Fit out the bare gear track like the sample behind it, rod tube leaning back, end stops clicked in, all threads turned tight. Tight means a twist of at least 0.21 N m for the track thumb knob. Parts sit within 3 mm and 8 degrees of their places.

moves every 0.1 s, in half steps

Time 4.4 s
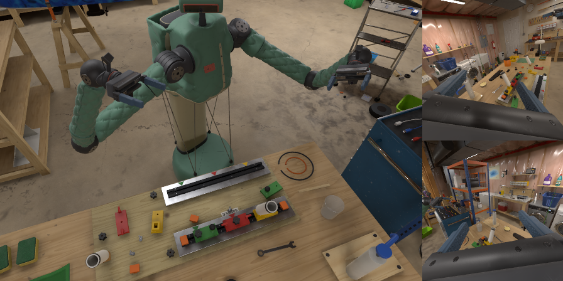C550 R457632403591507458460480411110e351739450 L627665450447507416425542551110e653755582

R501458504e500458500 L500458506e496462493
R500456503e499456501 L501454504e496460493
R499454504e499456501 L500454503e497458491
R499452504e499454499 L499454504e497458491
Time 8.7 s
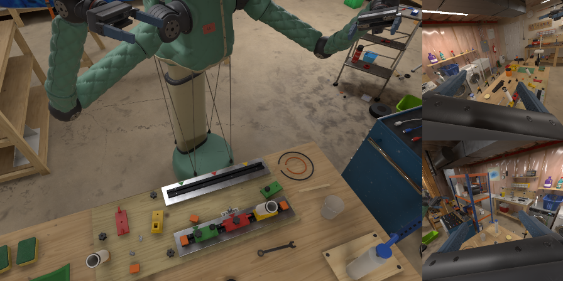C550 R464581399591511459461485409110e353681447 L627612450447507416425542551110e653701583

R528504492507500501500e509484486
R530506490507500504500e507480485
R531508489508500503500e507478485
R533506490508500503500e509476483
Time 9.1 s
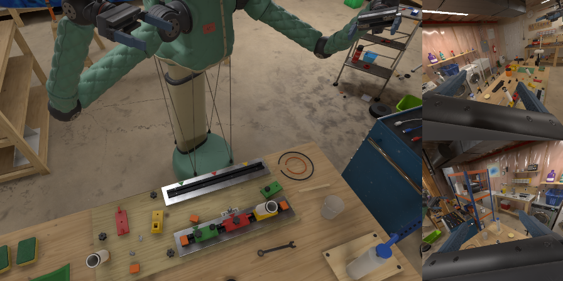C550 R470583396590516460461489408110e355679444 L627612450447507416425542551110e653701583

R534508489510500504500e509476483
R535510488510502504500e509472483
R536512485508502506500e509472483
R536514485510502507500e510470482
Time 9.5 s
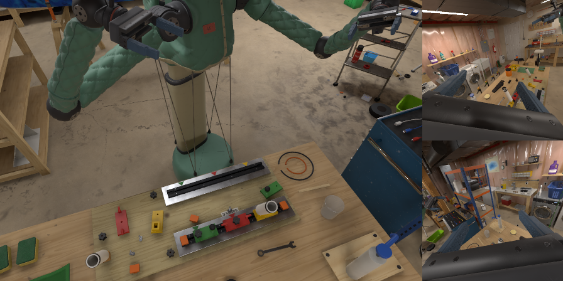C550 R476586393590520461461494408110e357674441 L627612450447507416425542551110e653701583

R536512485511504506500e509466483
R536516485511504506500e506466486
R534518483511504506500e504464487
R533518482511506509500e502462487
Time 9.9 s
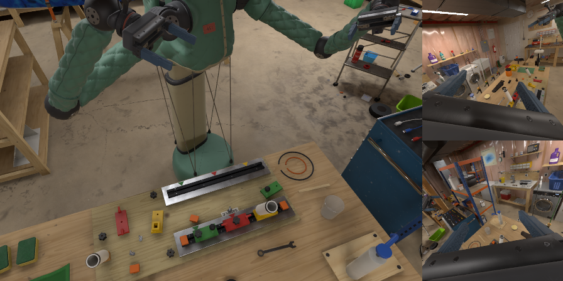C550 R485590388587529461459500409110e359669437 L627612450447507416425542551110e653701583

R531520481511508509500e506460486
R528522480513508507500e502460490
R524524479513508507500e499460493
R521526476511510509500e497458494
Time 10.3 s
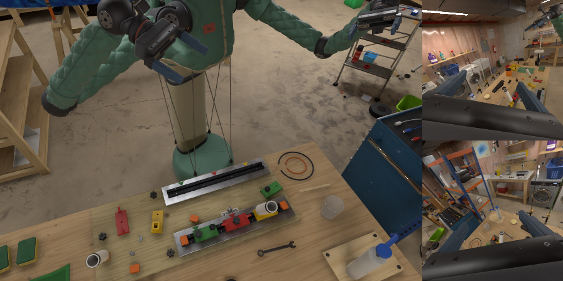C550 R490595384584536459454505411110e360663435 L627612450447507416425542551110e653701583

R517528475511512509500e496458496
R513530473511512509500e493458499
R510534473511512509500e496456499
R505532470511514509500e496458499
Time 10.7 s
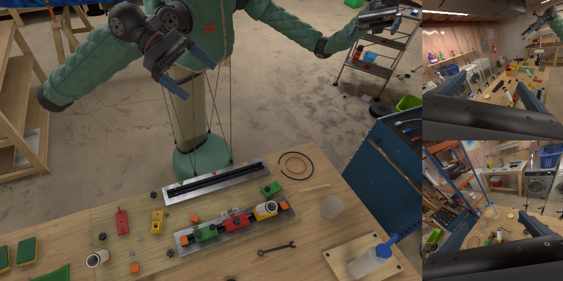C550 R494602376577546456446510416110e359655434 L627612450447507416425542551110e653700583

R497536469511516509500e493462501
R492542466513518507500e497468500
R488542465511518506500e504480496
R485546462510518507500e506496492
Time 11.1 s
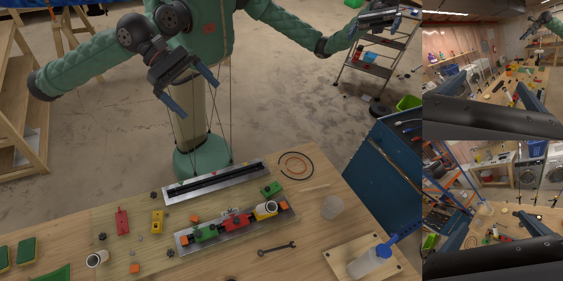C550 R494611368569554451436514425110e355645437 L627612450447507416425542551110e653700583

R481548460510518507500e513506487
R478550460510520507500e510510487
R472552460510520507500e507506490
R466554460511522506500e504502496
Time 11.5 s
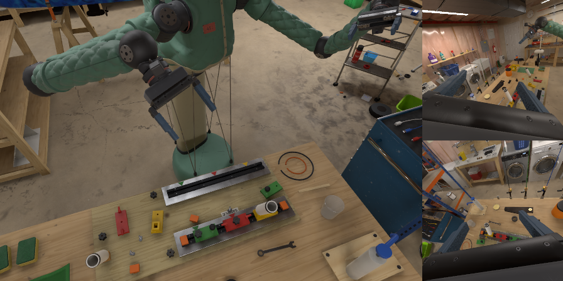C550 R490622359559561447425516435110e353641439 L627612450447507416425542551110e653700583

R461556460511522506500e504504496
R457558461510522507500e503508497 L500496506
R452560460508522506500e504514496
R451564461508524506500e504518496
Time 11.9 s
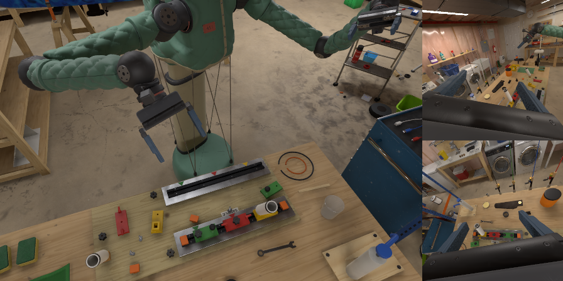C550 R481634350548567443416517449110e351637442 L627612450447507416425542551110e653700583

R451568461508522506500e506518494
R455574463508520506500e504516493
R455578463507520504500e506516492
R458582468507518504500e507532490 Le494500491
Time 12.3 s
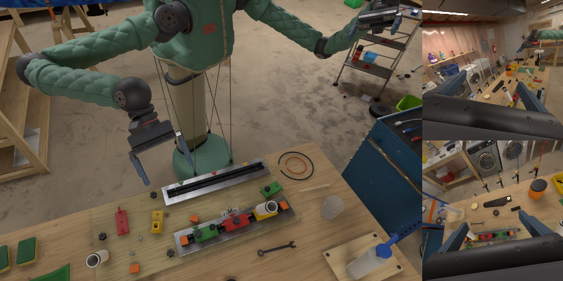C550 R472650341537572441409517463110e348635444 L627612450447507416425542551110e653701582

R458584471504518504500e507538487
R452596468506518506500e509540489 Le496500490
R441624463507522507500e506534489
R431636458508524509500e503528492
